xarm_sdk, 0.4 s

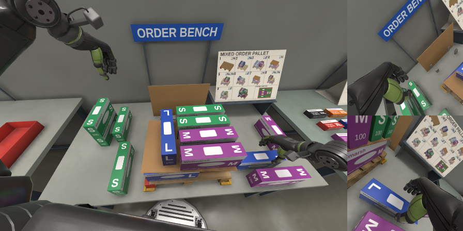R 398 -387 149, 0 -2 -100, 98 22 -1, 68, tips 15 5 125, 21 88 125, 4 88 125, -12 89 122, -27 89 109. L 471 302 448, 0 0 -100, -100 1 0, 30, tips 15 -24 124, 21 -69 125, 4 -69 126, -13 -70 122, -27 -72 109. Base. Camera 100 10 655, 68 9 -73, 14 -99 0
right.set_servo_cartesian([398.3, -387.3, 149.2, -179.7, 0.9, 102.5])
right.set_gripper_position(604)
right.move_thumb(14.9, 4.8, 124.5)
right.move_index(21.2, 87.9, 125.4)
right.move_middle(4.1, 88.3, 125.2)
right.move_ring(-12.4, 88.8, 121.8)
right.move_little(-27.0, 88.7, 109.3)
left.set_servo_cartesian([471.2, 301.8, 448.3, 179.8, 0.1, -90.4])
left.set_gripper_position(265)
left.move_thumb(14.9, -24.2, 124.3)
left.move_index(20.8, -68.9, 125.4)
left.move_middle(4.1, -69.4, 125.6)
left.move_ring(-12.6, -69.7, 121.9)
left.move_little(-27.2, -72.4, 109.2)
base.move(0.0, 0.0, 0.0)

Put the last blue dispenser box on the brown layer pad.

right.set_servo_cartesian([400.1, -380.9, 105.4, -180.1, 0.9, 102.0])
right.set_gripper_position(525)
right.move_thumb(14.9, 9.8, 124.5)
right.move_index(21.2, 82.9, 125.4)
right.move_middle(4.1, 83.3, 125.2)
right.move_ring(-12.4, 83.8, 121.8)
right.move_little(-28.0, 85.7, 109.3)
left.set_servo_cartesian([471.4, 301.9, 448.2, 179.9, 0.1, -90.4])
left.set_gripper_position(264)
left.move_thumb(15.1, -24.0, 124.3)
left.move_index(21.6, -68.9, 125.5)
left.move_middle(3.6, -68.8, 125.1)
left.move_ring(-12.6, -69.6, 121.9)
left.move_little(-27.3, -72.2, 109.2)
